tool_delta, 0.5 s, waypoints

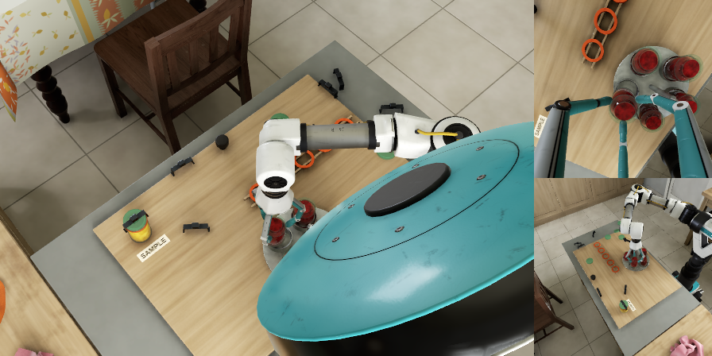R 12 1336 601, -1 100 1, 64 1 -77, 51, tips 0 -30 198, 29 17 199, -28 17 199. Base. Camera 1461, 0 88 48, 100 0 0

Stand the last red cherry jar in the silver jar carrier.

R517502504499500496485t500526493i465478486m534480487 B500500500
